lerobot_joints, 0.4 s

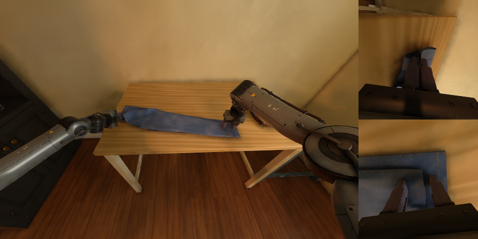R joints 107 14 -131 44 -66 32 -52, 710 -263 819, 17 -1 -98, -5 -100 0, 46. L joints 85 55 -91 78 -27 -19 10, 766 382 833, 85 -4 -53, 53 -2 85, 7. Torso joints 278. Base. Head 2 45. Camera 241 3 1334, 71 2 -71, 3 -100 0
{"right_j1.pos": 107.3, "right_j2.pos": 13.7, "right_j3.pos": -130.8, "right_j4.pos": 44.2, "right_j5.pos": -65.8, "right_j6.pos": 32.0, "right_j7.pos": -52.2, "right_grip.pos": 49, "left_j1.pos": 84.5, "left_j2.pos": 54.5, "left_j3.pos": -91.0, "left_j4.pos": 78.3, "left_j5.pos": -27.4, "left_j6.pos": -18.6, "left_j7.pos": 9.9, "left_grip.pos": 7, "t1.pos": 277.8, "forward.pos": 0.0, "left.pos": 0.0, "turn_left.pos": 0.0, "pan.pos": 2.0, "tilt.pos": 45.0}

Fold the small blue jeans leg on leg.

{"right_j1.pos": 107.4, "right_j2.pos": 14.3, "right_j3.pos": -130.7, "right_j4.pos": 44.8, "right_j5.pos": -65.8, "right_j6.pos": 31.6, "right_j7.pos": -52.3, "right_grip.pos": 49, "left_j1.pos": 84.5, "left_j2.pos": 54.6, "left_j3.pos": -91.0, "left_j4.pos": 78.4, "left_j5.pos": -27.3, "left_j6.pos": -18.7, "left_j7.pos": 9.9, "left_grip.pos": 5, "t1.pos": 277.6, "forward.pos": 0.0, "left.pos": 0.2, "turn_left.pos": 0.0, "pan.pos": 1.8, "tilt.pos": 45.0}
